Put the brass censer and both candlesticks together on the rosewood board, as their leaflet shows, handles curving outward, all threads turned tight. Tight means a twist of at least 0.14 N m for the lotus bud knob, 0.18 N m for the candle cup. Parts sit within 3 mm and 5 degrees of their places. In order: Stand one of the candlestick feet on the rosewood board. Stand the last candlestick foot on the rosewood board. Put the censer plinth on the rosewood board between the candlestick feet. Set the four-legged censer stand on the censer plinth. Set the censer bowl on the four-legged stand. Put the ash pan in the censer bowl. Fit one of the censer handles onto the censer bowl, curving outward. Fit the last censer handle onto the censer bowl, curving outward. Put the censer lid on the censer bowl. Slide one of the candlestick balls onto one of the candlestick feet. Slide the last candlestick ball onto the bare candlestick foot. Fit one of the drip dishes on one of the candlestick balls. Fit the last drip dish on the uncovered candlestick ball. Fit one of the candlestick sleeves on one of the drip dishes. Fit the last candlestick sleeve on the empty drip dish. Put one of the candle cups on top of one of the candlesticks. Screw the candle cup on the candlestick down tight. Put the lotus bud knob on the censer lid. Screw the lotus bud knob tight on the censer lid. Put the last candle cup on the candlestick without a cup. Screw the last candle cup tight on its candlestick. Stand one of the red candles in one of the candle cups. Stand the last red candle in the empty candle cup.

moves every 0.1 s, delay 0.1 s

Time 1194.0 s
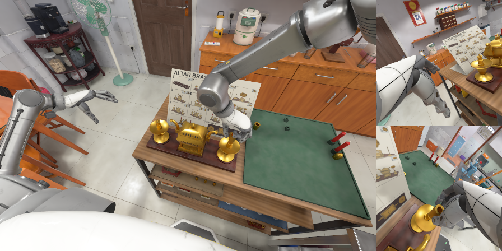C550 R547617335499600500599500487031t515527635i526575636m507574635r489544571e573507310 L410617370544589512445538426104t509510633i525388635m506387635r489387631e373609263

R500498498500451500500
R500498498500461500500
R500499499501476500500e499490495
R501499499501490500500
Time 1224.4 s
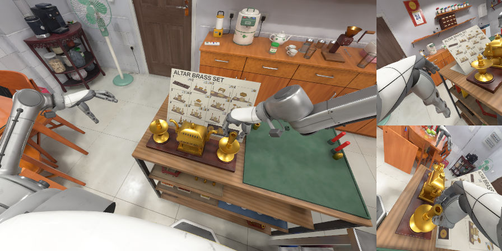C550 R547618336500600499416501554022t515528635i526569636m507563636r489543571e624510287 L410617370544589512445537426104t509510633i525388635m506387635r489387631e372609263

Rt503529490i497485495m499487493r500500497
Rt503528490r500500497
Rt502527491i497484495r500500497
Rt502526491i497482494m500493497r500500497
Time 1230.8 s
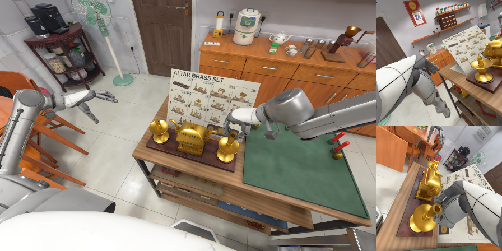C550 R547618336500600500422500563017t516532634i527569636m507562635r489546561e624511287 L410617370544589512445538426104t509510633i525388635m506387635r489387631e372609264

Rt502527490
Rt501521494i497487496m500494497
Rt500507498i499495499m500498499
Rt500499500i500501500m500501500
hold
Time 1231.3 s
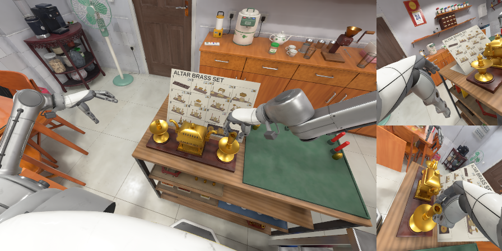C550 R547618336500600500422500563017t515532634i528569636m507561635r489546561e625511286 L410618370544589512445538426104t509510633i525388635m506387635r489387631e372609264

Ri499501500m500502500
Rt500500499
Rt500498499i500503499m500504500
Rt499494500i500506500m500510501r500499503
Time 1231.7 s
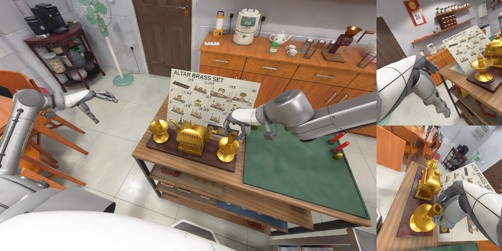C550 R547618336500600500423500564022t515529634i527571636m507563634r489546561e625511286 L410618370544589512445537426104t509510633i525388635m506387635r489387631e372609263

Rt499492500i499507499m500516500r500498506
Rt499495501i499504500m500513500r500497507
Rt500499500i499501500m500505500r500498507
Rt500503500i499499500m500499500
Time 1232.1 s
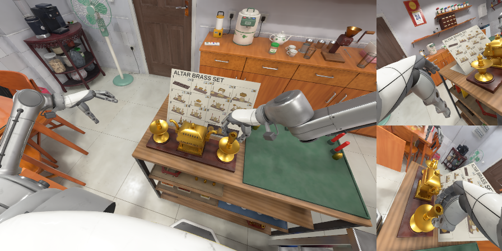C550 R547618336500600500423500564039t514522634i527577635m507578635r489544566e625511287 L410618370544589512445538426104t509510633i525388635m506387635r489387631e372609264

R501498499r500500503
R501493499m500499500
R500487498
R500482498
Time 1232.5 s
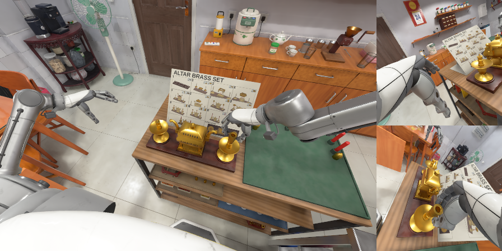C550 R547617336500600500423500564036t514525634i526577635m507577635r489543571e625510286 L410618370544589512445537426104t509510633i525388635m506387635r489387631e372609263

R500479499
R501481499
R501486499
R501492499
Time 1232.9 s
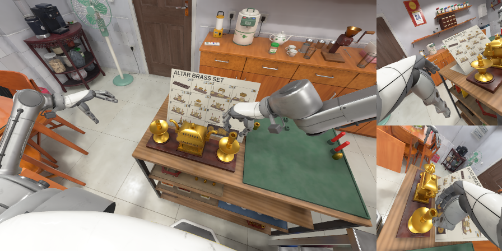C550 R547610336500600500423500564036t514525634i526577635m507577635r489543571e623503283 L410618370544589512445538426104t509510633i525388635m506387635r489387631e372609264

R501495499
hold
hold
hold
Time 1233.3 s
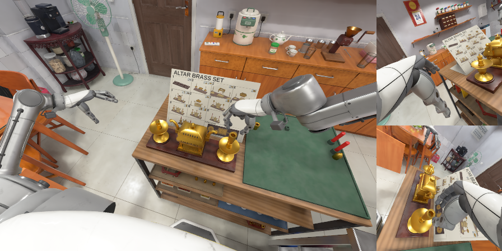C550 R547607336500600500423500564036t514525634i526577635m507577635r489543571e622500283 L410618370544589512445538426104t509510633i525388635m506387635r489387631e372609264

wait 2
R512500498500506500500t499497500i500503500m500503500
R524501498500512500500e511500488
R533501497500516500500e515502483
R538501497500518500500e517501480
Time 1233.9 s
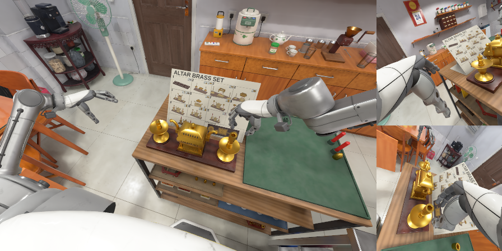C550 R554608335500600499431500572041t514523634i526579635m507580635r489543571e625500280 L410617370544589512445538426104t509510633i525388635m506387635r489387631e373609263

R539501497500519500500e517501479
R539501498501519500500e516502479
R539502498500519500500e517506478
R538502498500519499500e520510477
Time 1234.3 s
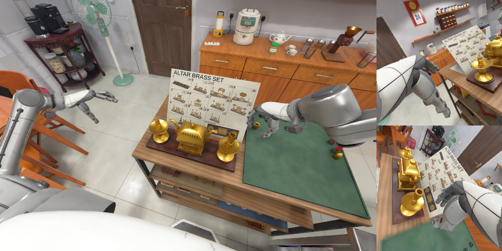C550 R570608335499600500454500589042t514522634i526580635m507580635r489543571e633501270 L410617370544589512445538426104t509510633i525388635m506387635r489387631e372609264

R539501497500519499500e520513476
R539501497500518499500e520515475
R539502497500519500500e520519475
R539502498500519500500e518519476
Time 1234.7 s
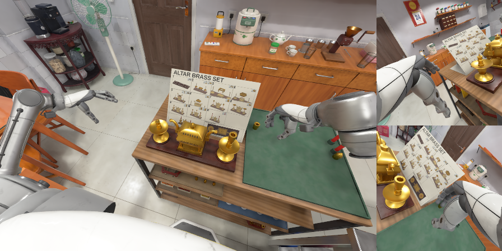C550 R586609334499600499480500598042t514522634i526580635m507580635r489543571e641506259 L410617370544589512445538426104t509510633i525388635m506387635r489387631e372609264

R539501498500519499500e516519477
R539501497500519499500e513518479
R539501497501519499500
R539501498501519499500
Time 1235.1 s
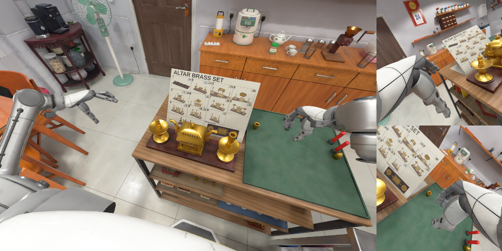C550 R603610334499600499508501600042t514522634i526580635m507580635r489543571e648514248 L410617370544589512445538426104t509510633i525388635m506387635r489387631e372609264

R539502498500519499500e506509488
R538502498500519499500e505509490
R538501498500519500500
R539501498500519500500
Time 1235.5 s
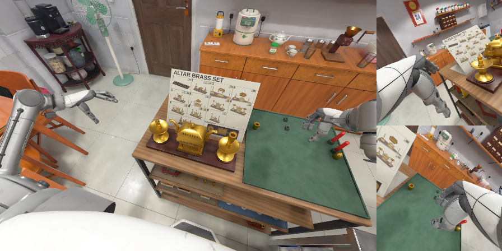C550 R619611333499600500536501593042t514522634i526580635m507580635r489543571e651518242 L410617370544589512445537426104t509510633i525388635m506387635r489387631e372609264

R538501498500519499500
R539501498500519499500
R538501498501519499500
R538501498500519499500e500501502
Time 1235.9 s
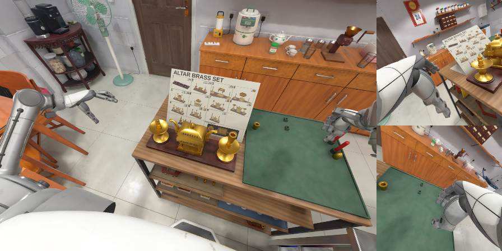C550 R636612333499600500560501580042t514522634i526580635m507580635r489543571e652519239 L410617370544589512445538426104t509510633i525388635m506387635r489387631e372609264

R539501498500519499500e499498504
R538501498500518499500e499499505
R538501498500518499500e499501507
R538501498500519499500e499502508
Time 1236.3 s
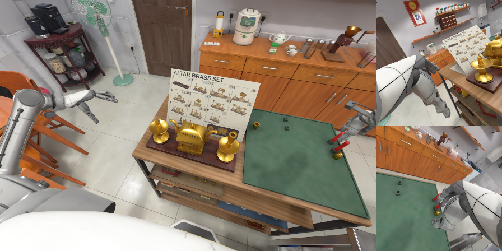C550 R652613332499600500580501560042t514522634i526580635m507580635r489543571e652519239 L410617370544589512445537426104t509510633i525388635m506387635r489387631e372609264

R538503498500519499500e498503512
R538507498500519499500
R536514498500518499500
R532522498500516499500
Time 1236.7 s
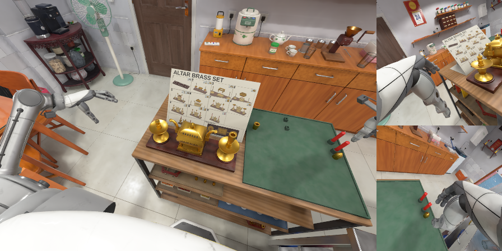C550 R669615332499600500593501536042t514522634i526580635m507580635r489543571e652520243 L410617370544589512445537426104t509510633i525388635m506387635r489387631e372609264

R523529498500511499500
R513533499500507499500e499518517
R506529499e498514516
R502521499
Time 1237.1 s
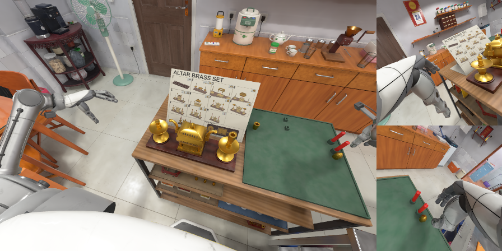C550 R677628331500600499598500521042t514522634i526580635m507580635r489543571e651527249 L409617370544589512444537426104t509510633i525388635m506387635r489387631e372609264

R500511499501500500500
R499505498
hold
hold
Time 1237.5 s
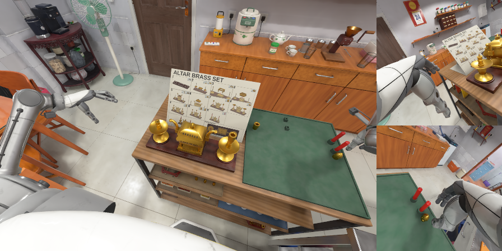C550 R678632331500600500598500521042t514522634i526580635m507580635r489543571e651530252 L409617370544589512445537426104t509510633i525388635m506387635r489387631e372609264

hold
R500500499
hold
R500499499
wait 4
R500508500
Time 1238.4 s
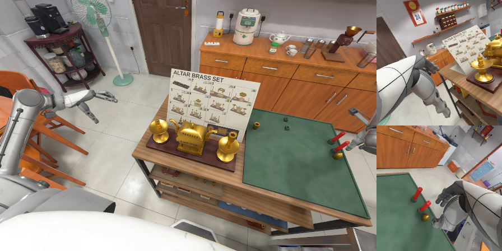C550 R678632331500600500598500521042t514522634i526580635m507580635r489543571e651530252 L409617370544589512445537426104t509510633i525388635m506387635r489387631e372609264

R500516501500500499500
R500522501
R501524500
R500525499
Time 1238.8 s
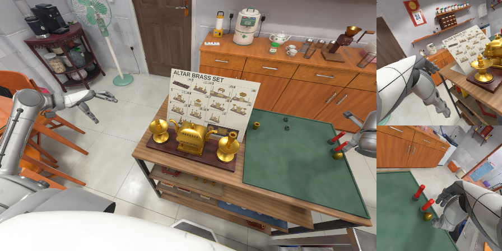C550 R678638332500600500598500521042t514522634i526580635m507580635r489543571e651534254 L409617370544589512445537426104t509510633i525388635m506387635r489387631e372609264

R500523498e497514511
R499520499
R500515499
R500512499
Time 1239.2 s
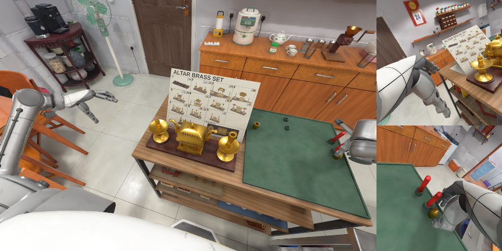C550 R678648332501600500598500521042t514522634i526580635m507580635r489543571e650540258 L409617370544589512445537426104t509510633i525388635m506387635r489387631e372609264

R501509499
R500506498
R500502499
R500500499
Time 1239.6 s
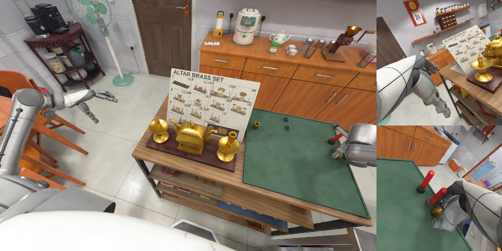C550 R678653332500600500598500521042t514522634i526580635m507580635r489543571e650543259 L409617370544589512445537426104t509510633i525388635m506387635r489387631e372609264

hold
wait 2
Rt500503500i500497500m500497500
Rt501504500i500496500m500496500
Rt501504500i500496500m500496500
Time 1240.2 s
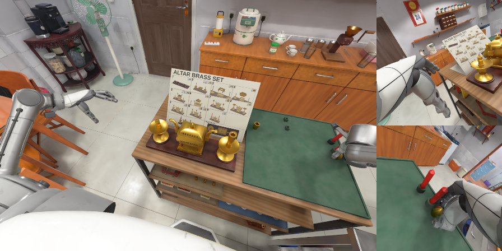C550 R678653332501600500598499521039t514523634i526578635m507579635r489543571e650543259 L409617370544589512445537426104t509510633i525388635m506387635r489387631e372609264

Rt501503500i500496500m500496500
Rt500503500i500501500m500496500
Rm500496500
Rt500503501m500496501
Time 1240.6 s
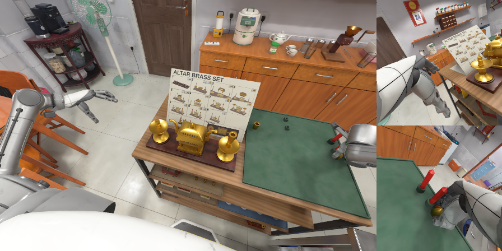C550 R678653332501600500598499521031t515527634i526576635m507573635r489543571e650543259 L409617370544589512445537426104t509510633i525388635m506387635r489387631e372609264

Rt500503500m500496500
Rt501504500m500495500
Rt501505500m500495500
Rt500499500m501500500
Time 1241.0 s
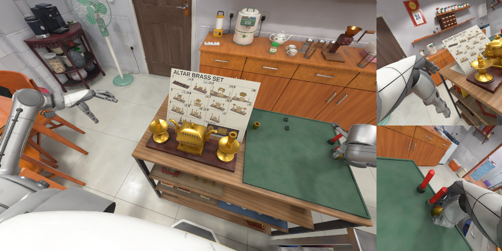C550 R678653332501600500598499521027t515530634i526578635m507569635r489543571e650543259 L409617370544589512445537426104t509510633i525388635m506387635r489387631e372609264

Rt500505499i500497500m500498499
Rt501511497i499495499m500496497r500500497
Rt501515496i499493499m499493497
R499498499t501513496m499492497r500500497
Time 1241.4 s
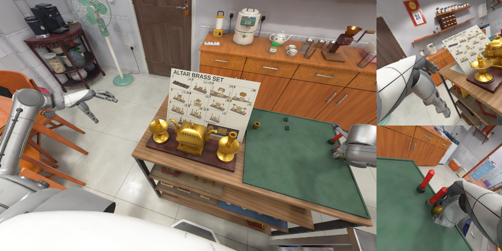C550 R678653332501600500598499521023t516533634i525575635m507569635r489543569e650543259 L409617370544589512445537426104t509510633i525388635m506387635r489387631e372609264

R499496499t500512496i500495499m499489496r500500497
R500491500t500512497r500500497
R500485500t500512497i500496499m500488496r500500497
R499477499t500513496r500501497
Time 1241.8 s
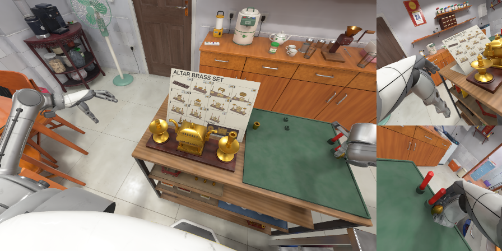C550 R678651332501600500598499521020t516534633i525572635m506569635r489543566e650542258 L409617370544589512445537426104t509510633i525388635m506387635r489387631e372609264

R500469498t500514496r500501497e501480494
R500463499t500513497r500501497
R500462499t500514496m500488495
R500467498t500514495r500501498
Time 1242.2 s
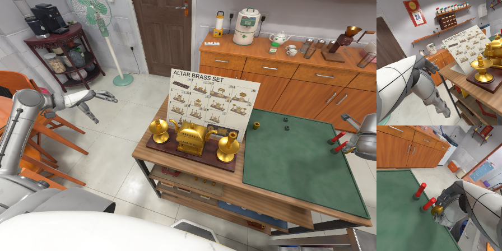C550 R678638332501600500598499521020t516534634i525572635m506569636r489545562e651535255 L409617370544589512445537426104t509510633i525388635m506387635r489387631e372609264

R500475499t500514495
R500484499t499514495r500502499
R500491500t499514496
R500495499t499514496
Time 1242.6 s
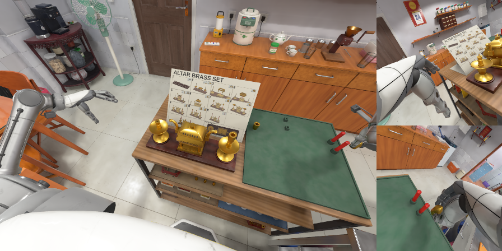C550 R678629332501600500598499521020t516534633i525572635m507569636r489546560e651529251 L409617370544589512445537426104t509510633i525388635m506387635r489387631e372609264

Rt499514496
Rt499514496
Rt499514496
Rt499514496
Rt499514496
Rt499514496
Rt499514496
Rt498514496
R499499499t498514496
Rt498514496
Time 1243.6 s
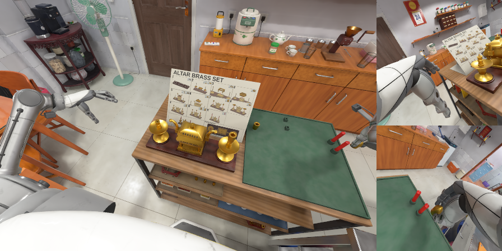C550 R678628332501600500598499521020t516534634i525572635m507568636r489547560e651529250 L409617370544589512445537426104t509510633i525388635m506387635r489387631e372609264

Rt498514496
Rt498514496
Rt498514496
R500497499t498514496
R499487499500499500500t498514496e498491501
R496476499500498500500t498514496
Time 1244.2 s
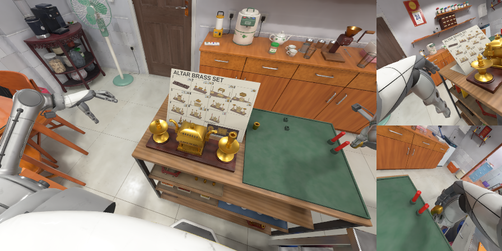C550 R678628332500600500598500521020t516534634i525572635m507568636r489547560e651528250 L409617370544589512445537426104t509510633i525388635m506387635r489387631e372609264

R488467500500493500500t497514496i500498500
R480466501500487500500t497514496m500487495
R475474501500483500500t497514496
R473484501500481500500t497514495
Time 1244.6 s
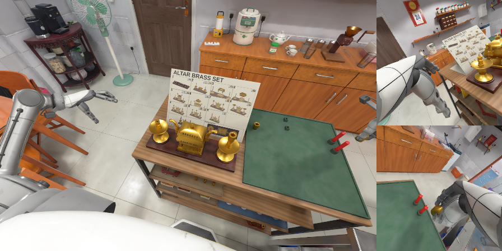C550 R672615332501600500594499534020t516534634i525572635m507568636r489547560e651522245 L409617370544589512445538426104t509510633i525388635m506387635r489387631e372609264

R473492502500481500500t497514495
R472496502500481501500t497514495m499487494
R472498501500481501500t497514496e500497495
R472497501500481501500t497514496
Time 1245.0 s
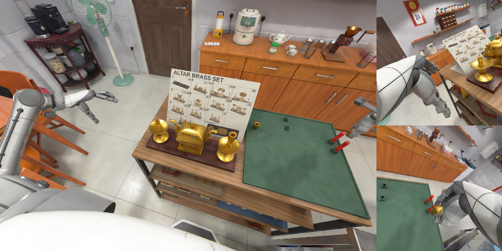C550 R660612334501600500581499559020t516534633i525571635m507568635r489547560e652520240 L409617370544589512445537426104t509510633i525388635m506387635r489387631e372609264

R472497501500481501500t497514496
R472497501500481501500t497514496
R472497501500481500500t497514496
R472497502500481500500t497514496
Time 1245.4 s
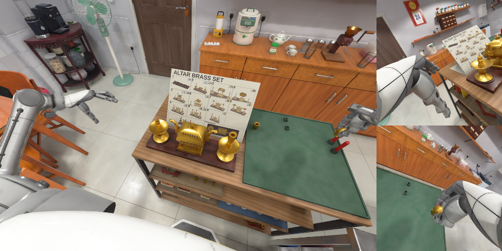C550 R648611335501600500561499579020t516533634i525571635m507568635r489547560e652519237 L409617370544589512445537426104t509510633i525388635m506387635r489387631e372609264

R472497502500481501500t497514496
R472497501500481501500t497515496e499496501
R472497501501481501500t497514496e498496503
R472497501501481501500t496514496
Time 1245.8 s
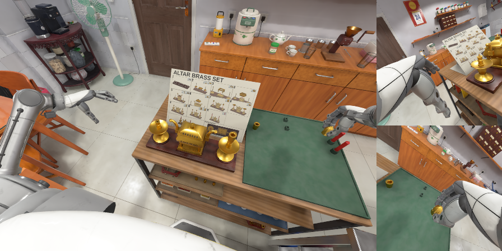C550 R636610336501600500536500593020t516533634i525571635m507568635r489547560e652518237 L409617370544589512445537426104t509510633i525388635m506387635r489387631e372609264

R472497501500481501500t496514496
R473497501500481500500t496514496
R473497501500481500500t496514496
R472497501500481501500t496515496
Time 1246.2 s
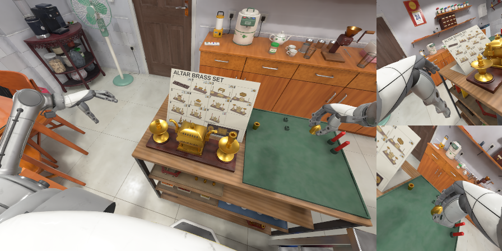C550 R624609337501600501509499600020t516533634i525571635m507568635r489547560e652517238 L410617370544589512445537426104t509510633i525388635m506387635r489387631e372609264

R472497502500481501500t496515496e498498510
R472497502500481500500t496514495
R472497501500481500500t496514495
R472497501500481501500t496514495
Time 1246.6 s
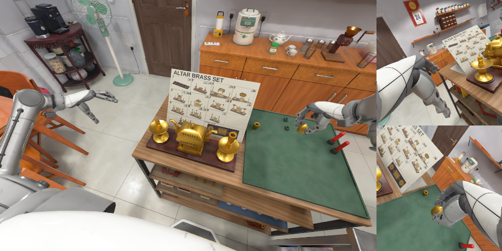C550 R612609338501600501481500598020t516533634i525571635m507568635r489547560e650516242 L409617370544589512445537426104t509510633i525388635m506387635r489387631e372609264

R472497501500481501500t496514496e493493517
R472497501500481500500t496514496e492494518
R473497501500481500500t496514496e491493519
R473496501500481500500t496514496e489491521
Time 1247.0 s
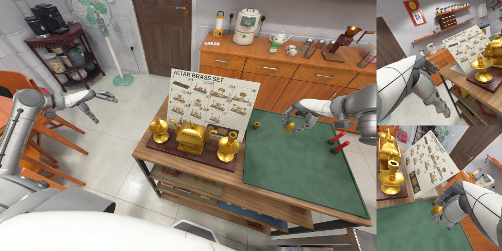C550 R600608339501600501454500589020t516533634i525571635m507568635r489547560e648512248 L410617370544589512445537426104t509510633i525388635m506387635r489387631e372609264

R472496502500481500500t496514496e488491523
R472497501500481500500t495514496e489494523
R471497501500481500500t495514496i500499500e491499522
R472497501500481500500t495514496e492504522
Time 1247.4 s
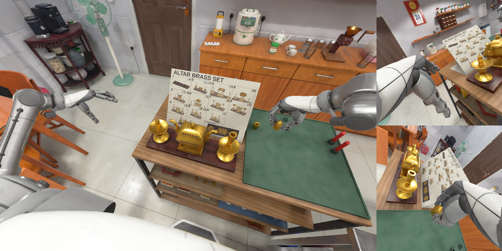C550 R587607340500600501428500570020t516533634i525571635m507568635r489547560e643510259 L410617370544589512445537426104t509510633i525388635m506387635r489387631e372609264

R473498501499481500500t495514496
R472497500499481500500t495514495
R472497500500481500500t495514495
R472497501500481500500t495514495
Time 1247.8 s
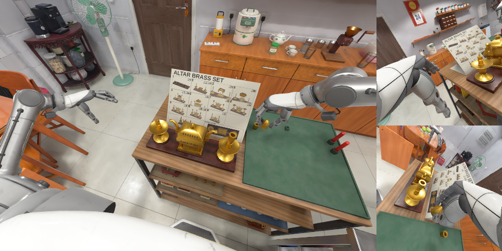C550 R576606341500600500413500550020t516533634i526571635m507568635r489547560e641513265 L410618370544589512445537426104t509510633i525388635m506387635r489387631e372609264

R473497501500481501500t495514496
R472497501500481501500t495514496e489514524
R472497501500481500500t495514496
R472497502500481500500t495514496
